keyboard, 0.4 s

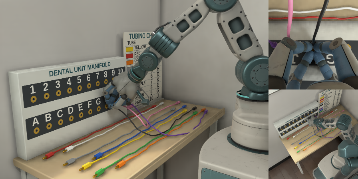R -92 288 1016, -56 71 42, -83 -49 -27, 7, tips 0 -16 156, 14 0 156, 0 10 153, -9 0 153. Camera 1212, 0 23 97, 100 1 0

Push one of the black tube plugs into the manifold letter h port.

> a11 r2 w10 j1 x7 thumb 0 6 -5 index -11 0 -8 middle 0 -10 -7 ring 11 0 -7
